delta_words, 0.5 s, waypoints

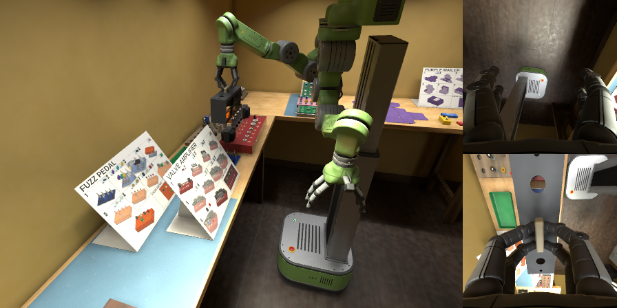R -32 308 1108, -5 100 -3, 95 4 -29, 7, tips 18 -12 145, 18 11 145, -18 11 145, -18 -12 145. L 289 519 551, 0 100 0, -98 0 18, 126, tips 18 74 147, 18 -74 147, -18 -74 147, -18 74 147. Base. Camera 722, -2 51 86, 100 4 0

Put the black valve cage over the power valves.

R right 22 down 53 away 190 tipaway 1 ccw 4 tipright 2 close 7t500529481i500456465m500456465r500544467 L up 1 near 1 B500500500
